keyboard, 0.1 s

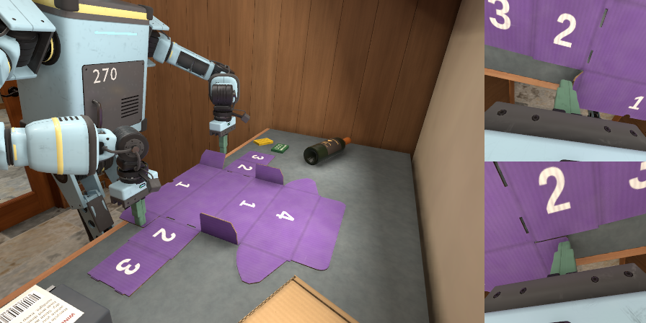R -248 435 587, 0 100 0, -45 0 -89, 0. L -58 388 966, 2 100 0, -45 1 -90, 0. Base. Camera 450, 1 41 91, 100 -3 0

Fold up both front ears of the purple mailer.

L> a6 f1 s10
